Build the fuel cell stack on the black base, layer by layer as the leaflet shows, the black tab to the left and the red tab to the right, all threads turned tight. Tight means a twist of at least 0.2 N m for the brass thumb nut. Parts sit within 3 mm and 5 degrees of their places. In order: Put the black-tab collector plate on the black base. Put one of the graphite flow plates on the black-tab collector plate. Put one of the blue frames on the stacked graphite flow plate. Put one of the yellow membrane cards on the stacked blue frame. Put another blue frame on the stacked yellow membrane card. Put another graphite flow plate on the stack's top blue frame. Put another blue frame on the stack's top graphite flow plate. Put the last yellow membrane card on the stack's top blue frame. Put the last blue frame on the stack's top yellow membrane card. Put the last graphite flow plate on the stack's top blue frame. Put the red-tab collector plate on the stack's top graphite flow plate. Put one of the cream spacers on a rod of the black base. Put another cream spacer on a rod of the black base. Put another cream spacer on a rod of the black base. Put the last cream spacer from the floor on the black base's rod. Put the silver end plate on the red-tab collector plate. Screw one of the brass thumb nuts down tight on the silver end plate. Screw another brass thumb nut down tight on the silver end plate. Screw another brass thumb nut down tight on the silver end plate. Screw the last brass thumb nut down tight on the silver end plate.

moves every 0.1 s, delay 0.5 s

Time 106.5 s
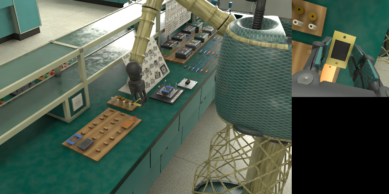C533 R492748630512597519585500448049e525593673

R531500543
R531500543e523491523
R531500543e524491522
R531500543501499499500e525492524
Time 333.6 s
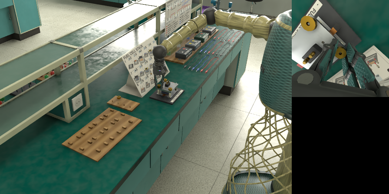C533 R521756685500600500401500510022e609666762

R500499500500499500507
hold
hold
R501499499500497500500
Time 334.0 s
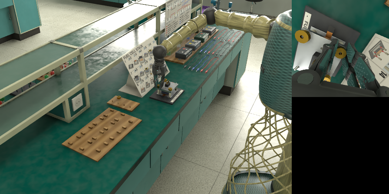C533 R521756685500600500406500535022e609666762

R500499499500479500500e500502500
R500500499500460500500
R500500499500452500500
R500499499500451500500e501498501
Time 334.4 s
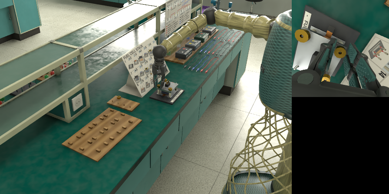C533 R521756686500600500406500535029e609666762

R501500499500451500500
R501500500500450500500
R500500500500450500500e501498501
R500500499500451501500
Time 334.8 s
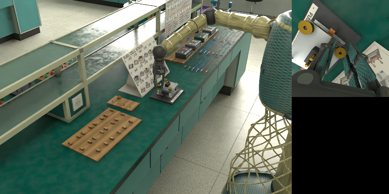C533 R521756685500600500400500504029e609666762

R500499499500451501500
R500499500500451500500e500499500
R500500500500451500500
R500500499500451500500
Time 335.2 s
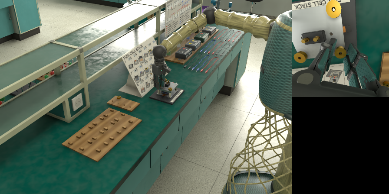C533 R521756685501600500425500433029e608665762

R500499499501450500500
R500499499501450500500e500500500
R500499499500451500500
R501500500500451500500
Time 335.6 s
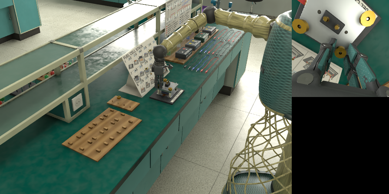C533 R521756685500600500492500400029e608664762

R500500500500451500500
R500500499500451500500e500499500
R500499499500451500500
R500499500500451500500
